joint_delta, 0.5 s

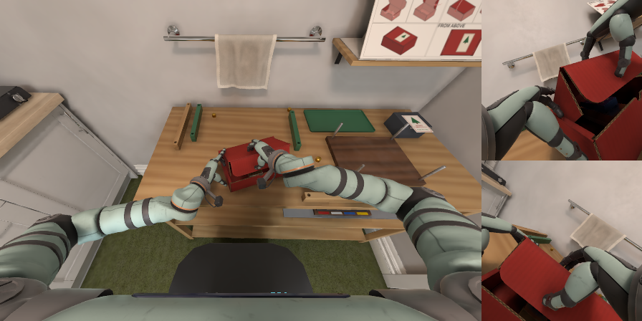R joints 42 45 -56 129 31 -77 91, 434 -42 140, 28 29 -92, 88 31 37, 53, tips 12 6 104, 18 72 106, 3 72 105. L joints 30 46 -65 124 -12 -64 126, 424 58 82, 45 -51 -74, -87 -5 -49, 81, tips 10 17 101, 18 -110 92, 5 -56 104. Torso joints 287. Base. Head 0 50. Camera 107 0 585, 58 0 -82, 0 -100 0

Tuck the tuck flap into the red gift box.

R504492497477493519492498t500502500i500500500m500499500 L502496499493503502500499t500500500i500499499m500501501 B500500500
